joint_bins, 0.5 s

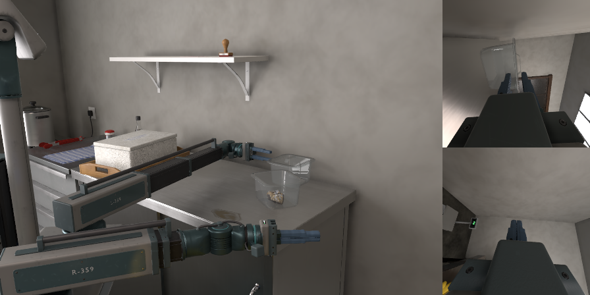R joints -15 8 14 -91 -17 1, 697 -71 102, 100 -5 1, -1 0 100, 0. L joints 55 235 232 90 -101 0, 713 715 99, 70 -71 0, 0 0 100, 22. Torso joints 512. Camera 423 -972 563, 5 97 -24, 100 -5 -2

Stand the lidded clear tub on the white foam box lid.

128 128 128 128 128 128 16 123 123 123 128 135 128 72 128
